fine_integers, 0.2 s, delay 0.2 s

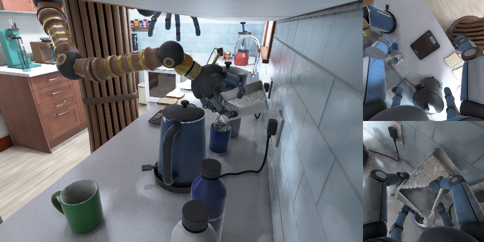R 806 317 184, 19 79 -59, 75 -50 -43, 105, tips 0 -62 178, 32 0 171, 1 63 179, -62 0 179. L 442 246 402, 23 -13 -96, -60 -80 -3, 195, tips 0 110 179, 110 0 179, 0 -110 179, -110 0 179. Camera 1360 -172 434, -81 41 -43, 45 90 1
80554,31721,18357,-21161,-8684,-6786,10522,0,-6171,17804,3172,2,17081,58,6311,17867,-6243,-5,17861,44239,24621,40170,29075,-9689,4023,19540,0,10979,17881,10987,1,17877,-2,-10987,17877,-10987,1,17877

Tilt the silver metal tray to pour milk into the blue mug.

80721,31570,18523,-21041,-8285,-6999,9062,100,-3776,17160,3219,2,17071,-822,2812,16856,-3345,67,17161,44216,24615,40180,29078,-9692,4039,19540,0,10979,17881,10987,1,17877,-2,-10987,17877,-10987,1,17877
